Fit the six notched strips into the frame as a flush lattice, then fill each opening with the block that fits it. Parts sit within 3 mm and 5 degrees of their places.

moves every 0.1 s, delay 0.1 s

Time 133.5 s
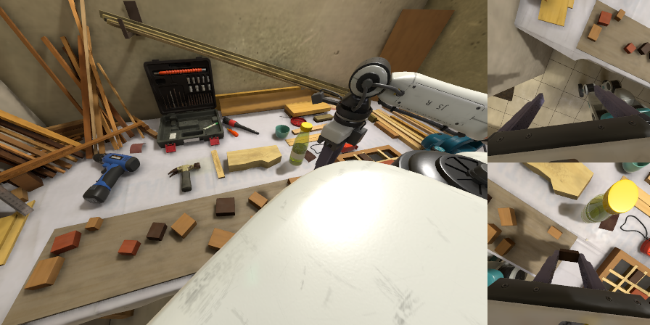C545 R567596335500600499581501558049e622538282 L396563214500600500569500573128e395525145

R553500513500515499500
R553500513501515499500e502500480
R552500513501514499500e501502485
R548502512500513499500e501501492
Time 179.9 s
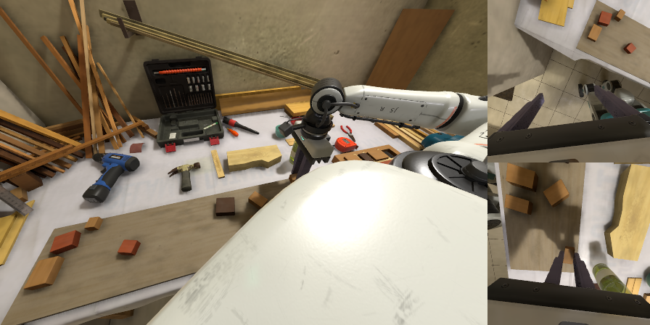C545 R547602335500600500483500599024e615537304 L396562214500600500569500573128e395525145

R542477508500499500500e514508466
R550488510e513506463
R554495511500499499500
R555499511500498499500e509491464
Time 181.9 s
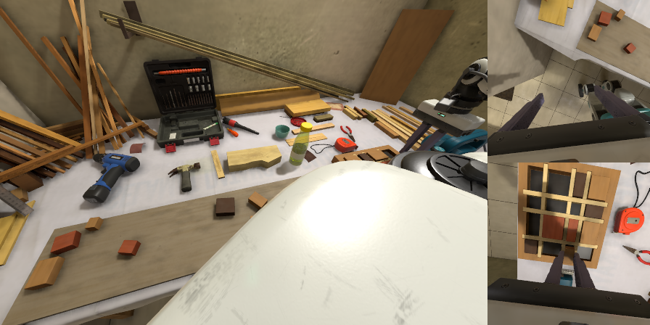C545 R646600355501600500475500597024e622537284 L396562214500600500569500573128e395525145

hold
hold
hold
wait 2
R500504500500499500500
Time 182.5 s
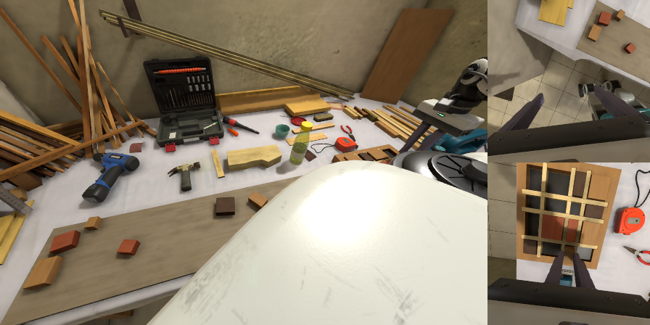C545 R646599355501600500475500597024e622537284 L396562214500600500569500573128e395525145

R500508500501499500500
R500508500
R501506500
R501507500
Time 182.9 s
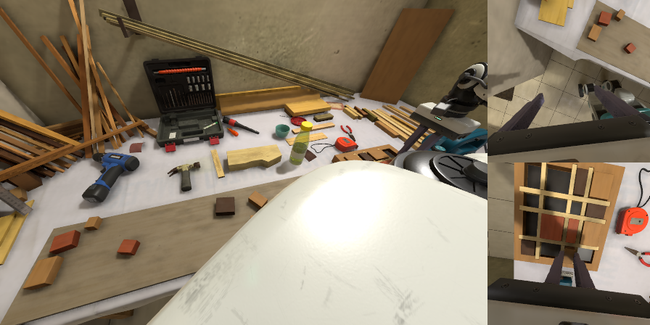C545 R646602355501600501474499597024e622538283 L396562214500600500569500573128e395525145

R500508500
R500508500
R500506500
hold
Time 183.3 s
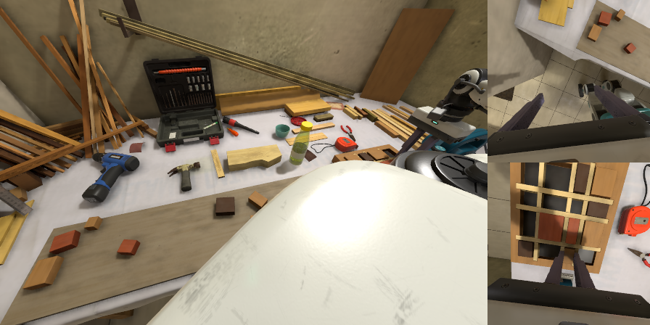C545 R646605355501600501474499597024e622539283 L396562214500600500569500573128e395525145

hold
R500501500500500500510
R500501500500500500509
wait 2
R500499500
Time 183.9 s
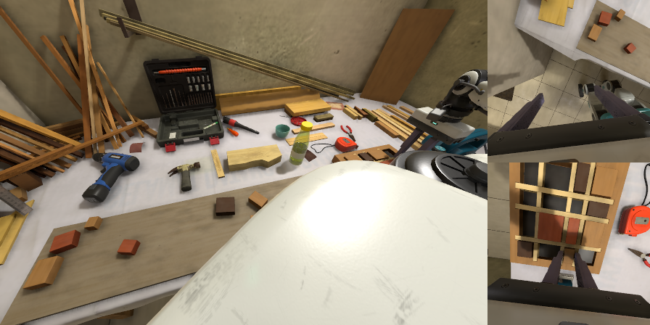C545 R646606355501600501474499597034e622539283 L396562214500600500569500573128e395525145

R500491500
R500484500
R500488500
hold
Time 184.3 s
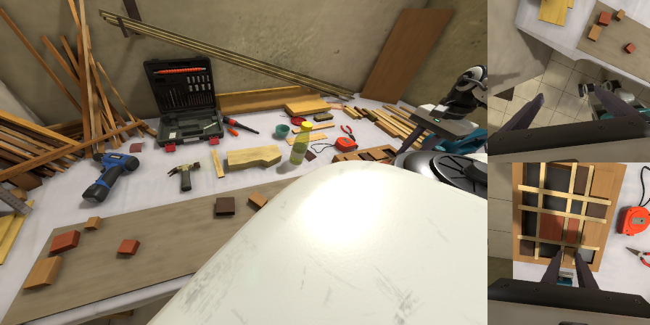C545 R646601355501600501474499597033e622537283 L396562214500600500569500573128e395525145

R500500500
hold
R499499500
R494495498500501500500
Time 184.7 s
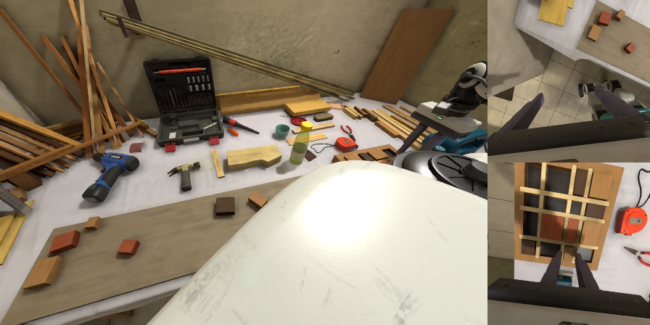C545 R646601355501600501474499597033e622537283 L396562214500600500569500573128e395525145

R486490496500503500500
R471491492500506500500e503501486
R457494489500509500524e502503481
R450497486500510500500e502502481
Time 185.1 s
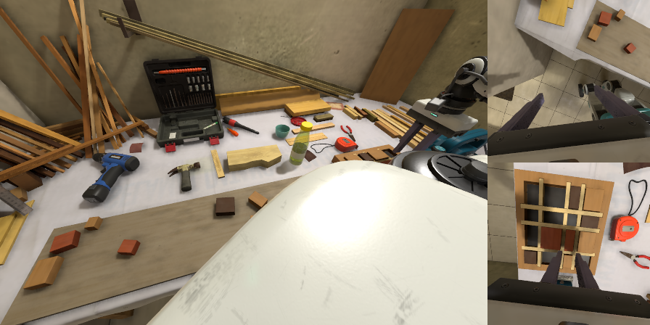C545 R634598352501600502482499598033e623537277 L396562214500600500569500573128e395525145

R448499485499511501500e501502485
R447501485499511501500e500503489
R447501486500511501500e501501492
R446500486500511501500e500501496
